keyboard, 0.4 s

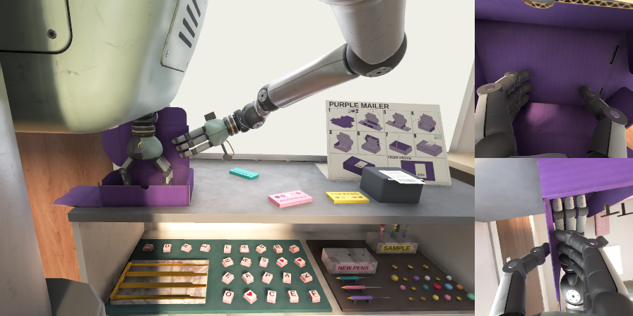R -161 182 727, -90 41 -11, 9 -8 -99, 6, tips 0 -12 143, 23 8 145, 0 12 144, -23 15 145. L -247 289 677, 1 100 -3, -100 1 -9, 79, tips 0 51 145, 23 -44 146, 0 -46 146, -23 -50 146. Base. Camera 1029, 1 28 96, 100 -4 0

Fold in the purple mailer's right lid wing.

R> d6 i1 z5 thumb 0 -4 1 index 0 4 0 middle 0 4 0 ring 0 4 -1 L> x30 thumb 0 -6 0 index 0 14 0 middle 0 14 0 ring 0 6 0
